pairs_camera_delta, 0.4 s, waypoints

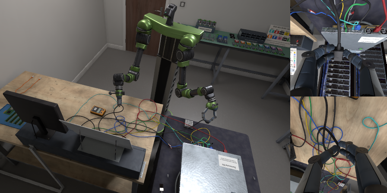R -222 69 1452, -6 82 58, -11 -58 81, 0, tips 0 -9 147, 12 8 148, -12 9 148. L 488 184 1317, -33 94 -4, 93 32 -20, 19, tips 0 18 145, 12 -18 146, -12 -18 146. Base. Camera 2107, 8 -70 -70

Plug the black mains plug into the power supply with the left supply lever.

R: position x=-4 y=+28 z=+29 grip=-1 thumb thumb_x=+0 thumb_y=+15 thumb_z=-6 index index_x=+0 index_y=-11 index_z=-4 middle middle_x=+0 middle_y=-11 middle_z=-5 | L: position x=+0 y=+0 z=+0 rotation rx=+0.0 ry=+0.1 rz=-0.1 grip=-15 thumb thumb_x=+0 thumb_y=-30 thumb_z=-15 index index_x=+0 index_y=+29 index_z=-15 middle middle_x=+0 middle_y=+26 middle_z=-11 | base forward=+0 left=+0 turn_left=+0.0
